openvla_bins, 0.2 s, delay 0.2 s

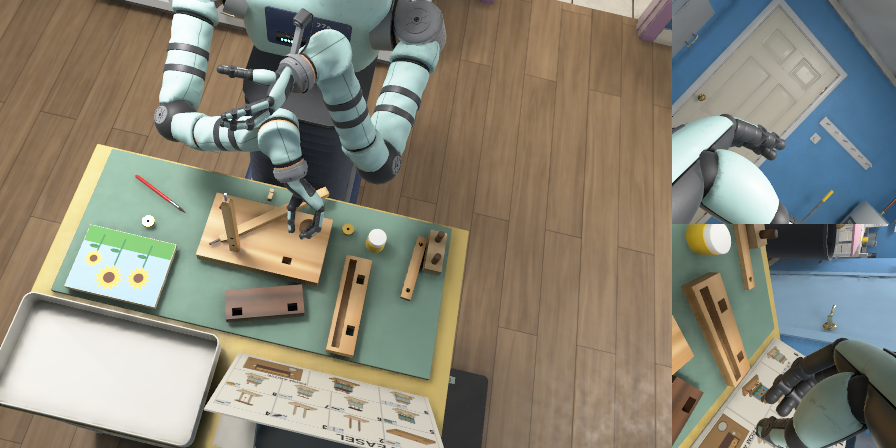R -75 12 1190, -35 84 41, 93 38 1, 11, tips 13 28 105, 20 51 105, 5 51 105. L -168 -197 907, -97 5 -22, -16 -87 47, 81, tips 13 10 103, 20 -89 104, 5 -90 105. Base. Camera 1312, 9 -40 -91

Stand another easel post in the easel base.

127 136 134 125 117 124 36 128 128 128 128 128 128 128 128 128 128 128 128 128 128 128 255 128 128 128 128 128 128 128 128 128 128 128 128
